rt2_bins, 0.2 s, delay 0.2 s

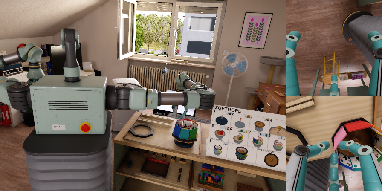R 306 -559 1043, 1 0 -100, -91 -41 -1, 24, tips 0 -20 147, 17 10 147, -17 10 146. L 355 280 1162, 0 0 -100, 0 -100 0, 142, tips 0 82 147, 71 -41 147, -71 -41 147. Base. Camera -808 -203 1588, 93 -11 -34, -10 -99 6

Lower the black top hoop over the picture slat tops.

0 140 162 128 128 128 131 212 128 128 128 128 128 128 128 128 128 128 128 128 128 128 128 0 128 128 128 128 128 128 128 128 128 128 128 128
